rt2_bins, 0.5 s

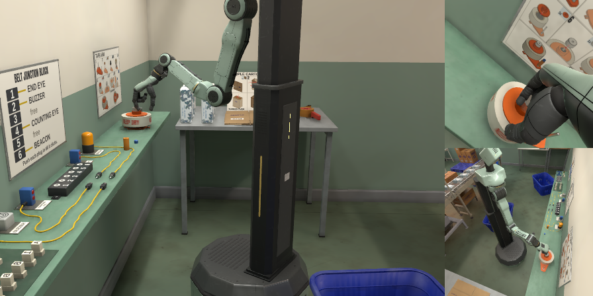R 583 105 110, 0 0 -100, 77 63 0, 27, tips 19 22 149, 20 83 149, 8 53 89, -13 48 79. Base. Camera -998 1674 533, 55 -79 -28, -82 -57 1

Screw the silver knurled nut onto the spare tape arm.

0 160 132 128 127 128 131 183 128 128 128 128 136 128 128 128 128 128 128 128 128 128 128
